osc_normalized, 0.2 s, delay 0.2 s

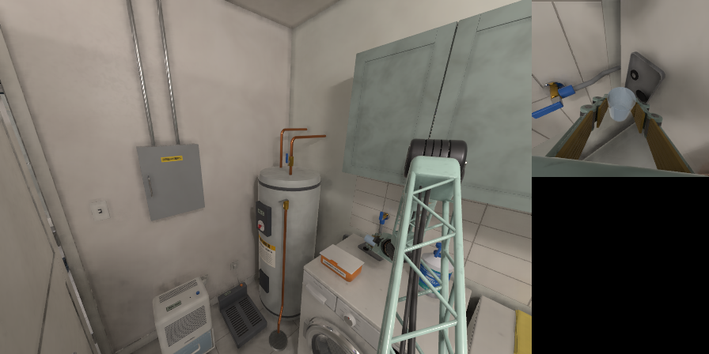R 427 -934 92, 58 -67 -46, 12 63 -77, 55. Base. Camera 55 155 775, 78 -57 -27, -59 -81 0

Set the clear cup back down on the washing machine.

[-0.032, 0.057, 0.007, -0.039, 0.216, 0.066, 0.47, 0.000, 0.000, 0.000]
